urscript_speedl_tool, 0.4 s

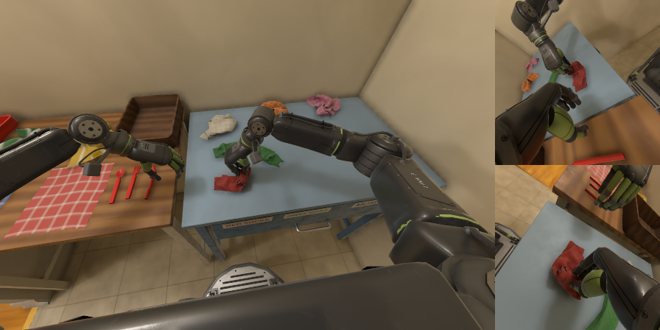R -20 502 355, 22 97 -2, -97 22 5, 3, tips 15 36 125, 21 54 127, 3 54 126, -13 47 122, -28 49 109. L -253 451 306, 0 100 -1, -97 -1 -23, 44, tips 15 -17 124, 21 -76 126, 4 -76 125, -13 -77 122, -28 -79 109. Base. Head -8 52. Camera 1374, 0 79 61, 100 0 0

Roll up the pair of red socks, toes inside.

speedl(in_tool([0.008, 0.036, -0.013, 0.59, -0.09, -0.18]), a=5) # right
rq_move(255) # right
set_thumb([0.000, 0.000, 0.000]) # right
set_index([0.000, 0.000, 0.000]) # right
set_middle([0.000, 0.000, 0.000]) # right
set_ring([0.000, 0.000, 0.000]) # right
set_little([0.000, 0.000, 0.000]) # right
speedl(in_tool([0.000, 0.001, 0.000, 0.00, 0.00, 0.00]), a=5) # left
rq_move(137) # left
set_thumb([0.000, 0.000, 0.000]) # left
set_index([0.000, 0.000, 0.000]) # left
set_middle([0.000, 0.000, 0.000]) # left
set_ring([0.000, 0.000, 0.000]) # left
set_little([0.000, 0.000, 0.000]) # left
set_base([0.000, 0.000, 0.000])
set_head([0.00, 0.00])
